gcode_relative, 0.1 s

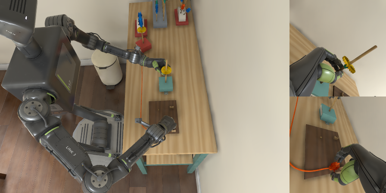R 502 -151 49, 0 0 -100, 58 81 0, 36, tips 15 21 124, 23 73 125, 6 72 125, -10 40 66, -21 39 60. L 528 142 128, 41 -91 -3, -91 -41 0, 4, tips 15 -37 124, 24 -56 126, 6 -55 125, -10 -43 56, -22 -42 51. Base. Camera 471 -515 1056, -6 48 -87, 100 -2 -8

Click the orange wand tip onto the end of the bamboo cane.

T1 G91 G1 X-0.1 Y-0.1 Z-2.5 A0.0 B0.0 C0.0 S36.7
T2 G91 G1 X0.0 Y0.0 Z0.0 A0.0 B0.0 C0.0 S0.6
